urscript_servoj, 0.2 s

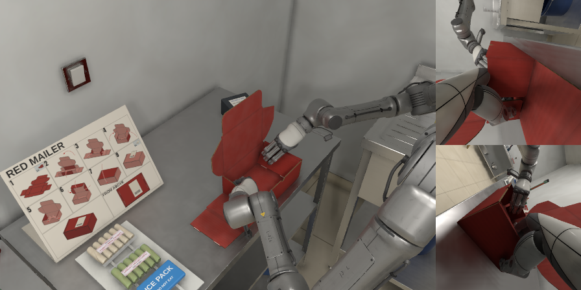R joints 22 43 -49 107 57 -33 -51, 583 -118 41, 48 17 -86, 1 98 20, 32, tips 15 28 133, 25 76 135, 6 76 134, -11 74 131. L joints 11 32 -36 107 56 -33 -83, 588 105 35, 73 -21 -65, 15 98 -14, 0, tips 17 -40 134, 24 -54 135, 7 -57 135, -11 -57 131. Torso joints 901. Base. Camera 68 854 1001, 48 -60 -64, -78 -62 1
servoj([0.3839, 0.7473, -0.8557, 1.8703, 0.9995, -0.5702, -0.8866]) # right
rq_move(177) # right
set_thumb([0.015, 0.028, 0.133]) # right
set_index([0.025, 0.076, 0.135]) # right
set_middle([0.006, 0.076, 0.134]) # right
set_ring([-0.011, 0.074, 0.131]) # right
servoj([0.1847, 0.5600, -0.6364, 1.8592, 0.9805, -0.5764, -1.4455]) # left
rq_move(255) # left
set_thumb([0.017, -0.040, 0.134]) # left
set_index([0.024, -0.054, 0.135]) # left
set_middle([0.007, -0.057, 0.135]) # left
set_ring([-0.011, -0.057, 0.131]) # left
set_torso([0.901])
set_base([0.000, 0.000, 0.0000])

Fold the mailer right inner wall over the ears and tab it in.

servoj([0.3939, 0.7071, -0.8658, 1.8745, 0.8380, -0.6997, -0.7856]) # right
rq_move(205) # right
set_thumb([0.015, 0.036, 0.132]) # right
set_index([0.024, 0.070, 0.134]) # right
set_middle([0.006, 0.073, 0.134]) # right
set_ring([-0.011, 0.072, 0.131]) # right
servoj([0.1841, 0.5587, -0.6401, 1.8486, 0.9877, -0.5600, -1.4633]) # left
set_thumb([0.013, -0.052, 0.130]) # left
set_index([0.023, -0.047, 0.131]) # left
set_middle([0.007, -0.055, 0.134]) # left
set_ring([-0.011, -0.052, 0.129]) # left
